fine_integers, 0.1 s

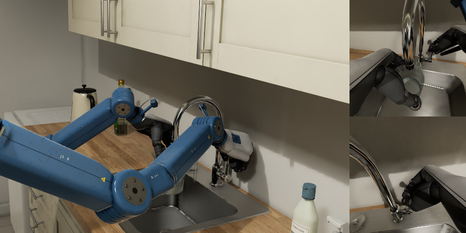R 1039 40 1045, 28 61 -75, 93 -37 5, 0, tips 21 51 177, 29 68 175, 6 72 174, -18 71 173, -39 75 155. L 831 114 1047, 25 -38 -89, -83 -55 0, 114, tips 22 -3 177, 30 -144 179, 5 -133 178, -18 -133 173, -39 -135 152. Camera 100 -1180 1589, 48 84 -25, 87 -49 4
103910,3996,104499,-21663,-15079,-8710,0,2066,5116,17698,2898,6769,17458,630,7176,17441,-1759,7148,17291,-3947,7490,15521,83135,11444,104746,25138,-13480,6046,11405,2182,-290,17710,2997,-14359,17857,545,-13292,17809,-1758,-13337,17254,-3926,-13481,15157

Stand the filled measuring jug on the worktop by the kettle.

104038,3558,104529,-21688,-15078,-8726,0,2066,5716,17598,2898,6669,17458,630,7076,17441,-1760,7143,17292,-3941,7486,15522,83147,11931,104886,25267,-13423,5996,9901,2338,-2520,17785,3017,-13463,18094,582,-12379,17781,-1760,-13321,17255,-3926,-13483,15156
